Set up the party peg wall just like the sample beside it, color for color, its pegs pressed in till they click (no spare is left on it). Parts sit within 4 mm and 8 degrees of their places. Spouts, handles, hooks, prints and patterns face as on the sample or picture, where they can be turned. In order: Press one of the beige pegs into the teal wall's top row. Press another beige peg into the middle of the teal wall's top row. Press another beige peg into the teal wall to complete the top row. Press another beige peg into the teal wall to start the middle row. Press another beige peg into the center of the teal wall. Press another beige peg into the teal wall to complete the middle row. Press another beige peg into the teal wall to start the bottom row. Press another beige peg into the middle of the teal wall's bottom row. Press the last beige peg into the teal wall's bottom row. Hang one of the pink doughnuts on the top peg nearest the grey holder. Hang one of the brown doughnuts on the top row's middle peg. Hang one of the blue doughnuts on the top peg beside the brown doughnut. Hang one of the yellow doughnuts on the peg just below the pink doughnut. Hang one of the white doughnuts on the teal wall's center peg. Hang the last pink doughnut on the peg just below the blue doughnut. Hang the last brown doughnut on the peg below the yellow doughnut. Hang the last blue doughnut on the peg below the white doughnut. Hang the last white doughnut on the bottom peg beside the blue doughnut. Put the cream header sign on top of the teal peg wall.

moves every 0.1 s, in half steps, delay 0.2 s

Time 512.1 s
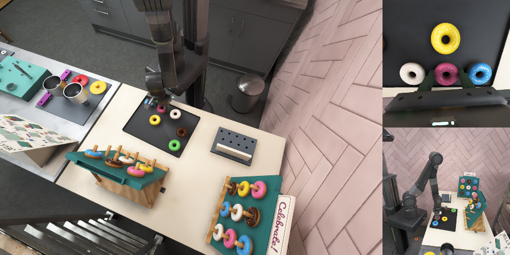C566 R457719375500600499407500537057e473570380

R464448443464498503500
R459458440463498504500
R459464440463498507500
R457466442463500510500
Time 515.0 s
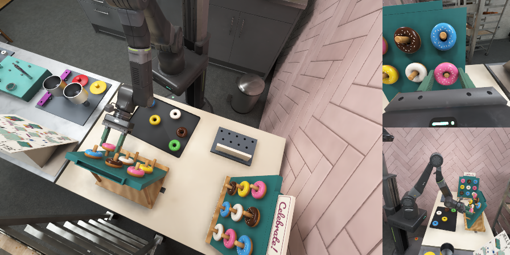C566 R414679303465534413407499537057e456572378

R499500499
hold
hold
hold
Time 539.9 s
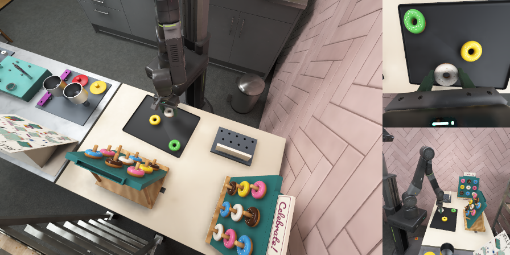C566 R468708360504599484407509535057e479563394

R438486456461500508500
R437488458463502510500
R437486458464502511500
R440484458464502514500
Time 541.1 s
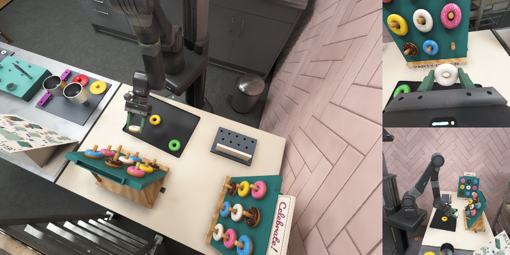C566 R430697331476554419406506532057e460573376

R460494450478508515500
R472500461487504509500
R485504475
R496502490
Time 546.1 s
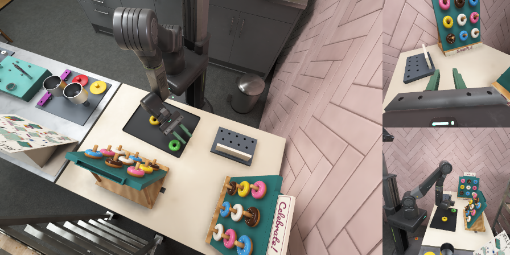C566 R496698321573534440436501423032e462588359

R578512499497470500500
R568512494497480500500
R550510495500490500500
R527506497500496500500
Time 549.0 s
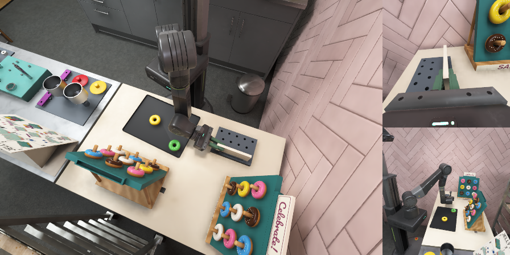C566 R534707315588533465463500407011e488599351

R457410483502500496500
R440414473503500494500
R433420469503500494500
R431424469503500494500
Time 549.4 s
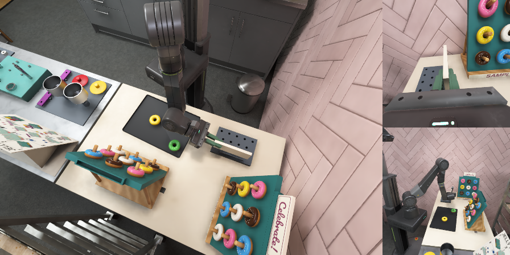C566 R528688312588532465463502407011e480585361

R426428470503500494500
R423430470504500496500
R423430470504500496500
R423432473503500497500
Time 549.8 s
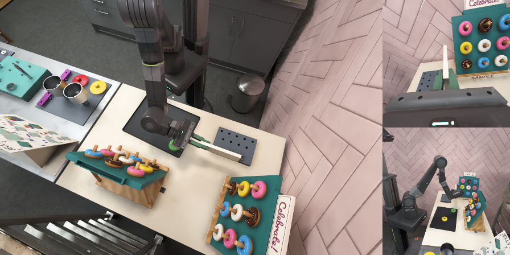C566 R512672305589530466463506407011e466577370

R423434473503500497500
R421434472504500496500
R419436471506500495500
R418440472507498496500
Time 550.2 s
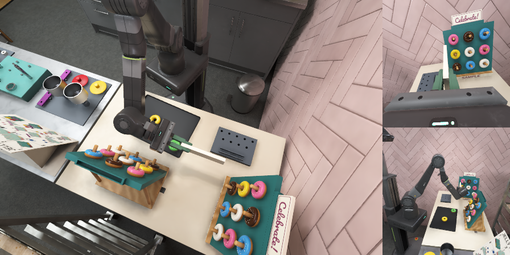C566 R494657298590530467463510408011e456573376

R416444471507498496500
R414446471506500495500
R412450472506500495500
R412452472506500495500
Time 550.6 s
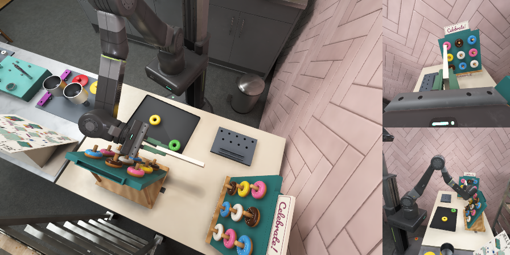C566 R475644291591529470464517408011e447574378

R409454472506500495500
R408458473506500495500
R406460475506500495500
R405462476507502493500
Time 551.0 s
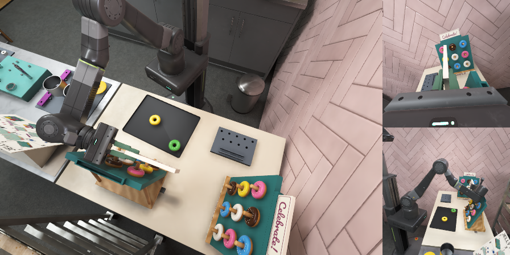C566 R455634284592527472465523409011e437579376

R403468480507502493500
R402478482506502495500
R403492483506504495500
R416508488505504493500
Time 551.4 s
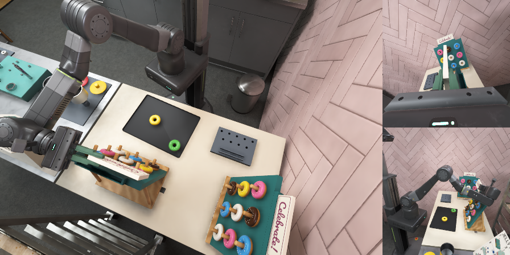C566 R433627279593525473466529411011e425589371

R432520491503502494500
R456520494
R476514498
R492504500500502500500
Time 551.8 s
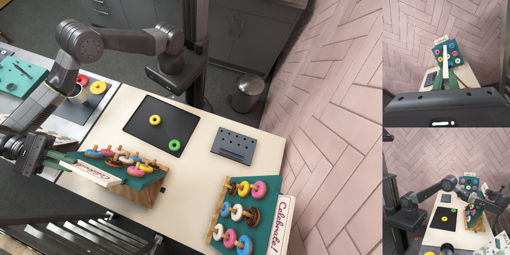C566 R415630276593522472465534412011e413603367

hold
R503498503500500500500
hold
hold
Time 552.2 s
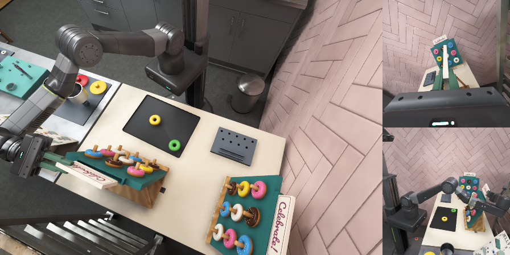C566 R413631276593522471465534413011e411606366

hold
hold
hold
R504498502
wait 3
R504506504
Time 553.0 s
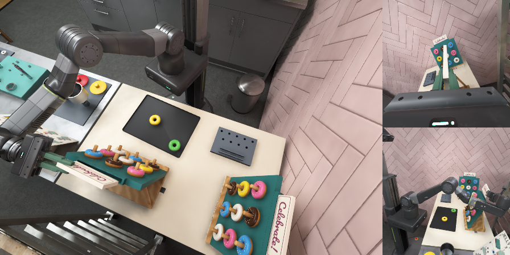C566 R413631276593523471465534413011e411606366

R507514507
R505516509
R502514509
R497512508
R494514511503498503500
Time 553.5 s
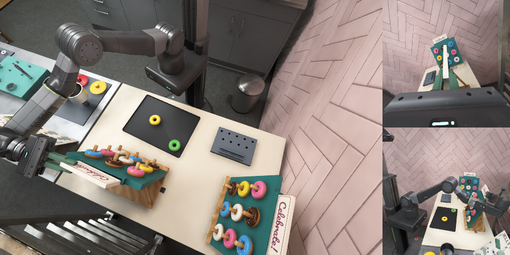C566 R414634277593522471465534413011e412605366

R497508508502496509500
R504506504504496510500
R507508505502496509500
R507508505503496506500
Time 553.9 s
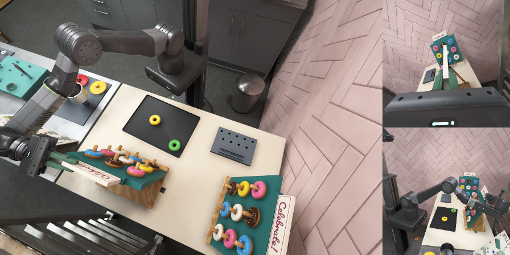C566 R413637278593526473465534413011e411605367

R506504503
hold
hold
R503500503500500500529
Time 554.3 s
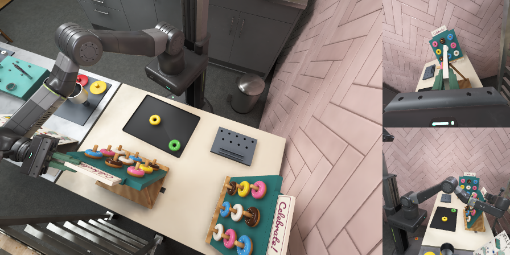C566 R414638278592531475465534413011e411605366

hold
hold
hold
hold
hold
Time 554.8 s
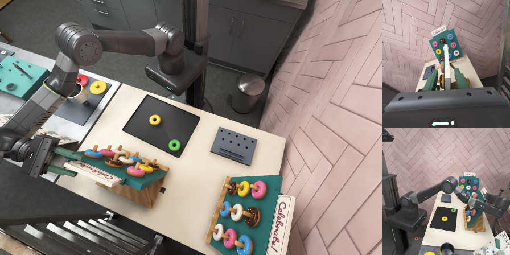C566 R414639278592531475465534413040e411605366

R500490500
R499476496
R499462490
R496452487
R491452502507504499500
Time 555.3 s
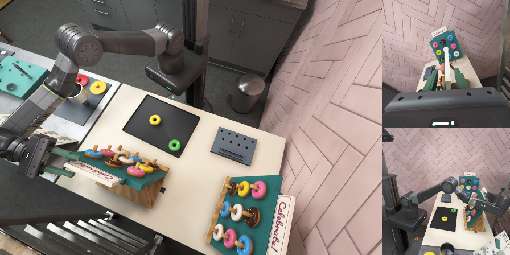C566 R414635277592531475465534413040e411606366

R486460535521510500500
R485468552528512498500
R489476548524512497500
R493486539520510498500
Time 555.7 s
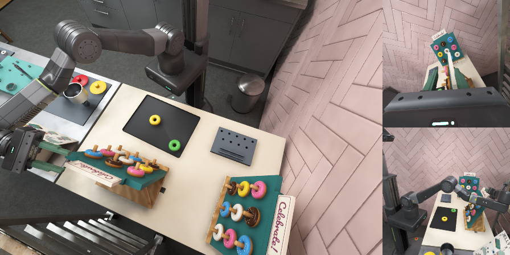C566 R411626280591533474461543419040e411604368

R496486537518508499500
R497484544520508498500
R496482555526512495500
R499482558527512497500
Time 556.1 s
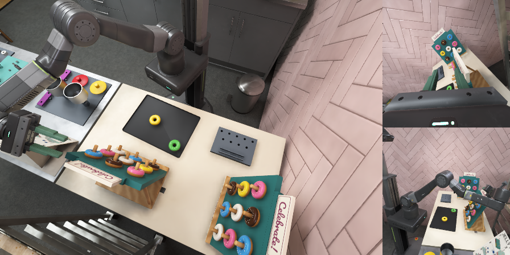C566 R409622289589535473456556430040e413594375

R501484551523510498500
R503488536517508498500
R503494524513504499500
R502496514
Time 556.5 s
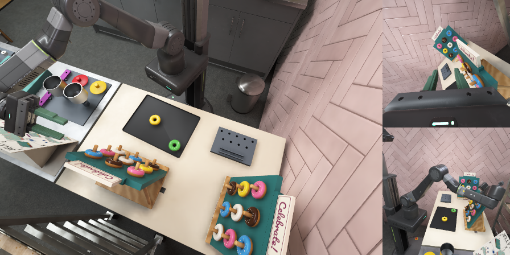C566 R409619300588538471453569446040e416584385

R503498506
R503498503500500500500
hold
hold
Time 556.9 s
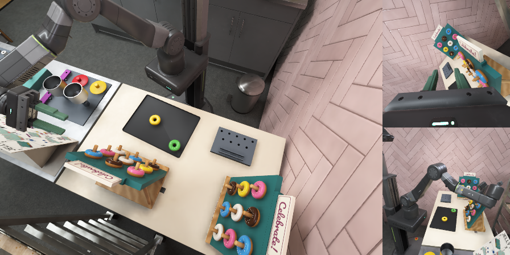C566 R409619303588539472452572449040e416582387

R503500500
hold
hold
hold
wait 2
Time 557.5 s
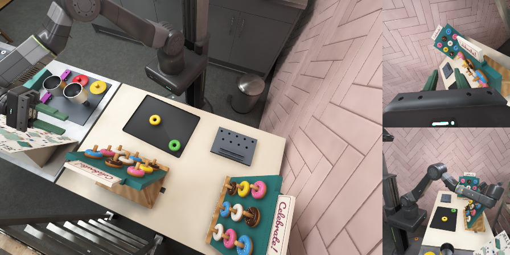C566 R409619303588539472452572449040e417582387

hold
hold
hold
hold
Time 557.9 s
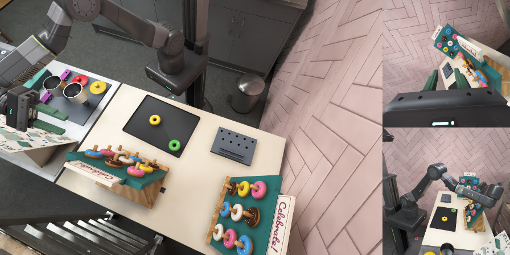C566 R409619303588539472452572449040e417582387

hold
hold
hold
hold
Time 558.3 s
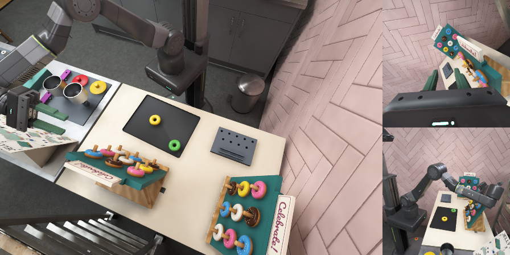C566 R409619303588539472452572449040e417582387

done
